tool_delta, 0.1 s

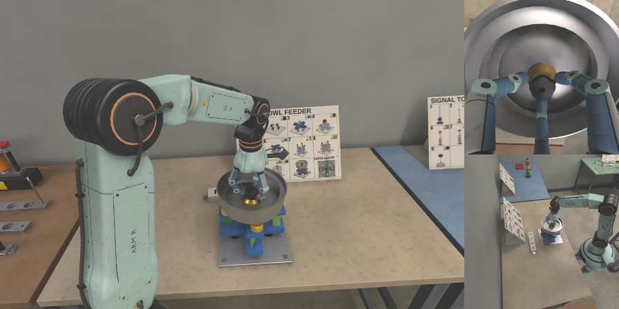R 32 522 611, 1 100 0, -42 1 -91, 44, tips 0 -30 146, 26 16 146, -26 15 147. Base. Camera 718, -3 54 84, 100 5 0

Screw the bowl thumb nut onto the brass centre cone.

R500500500500500498503t500499500i501500500m498500500 B500500500
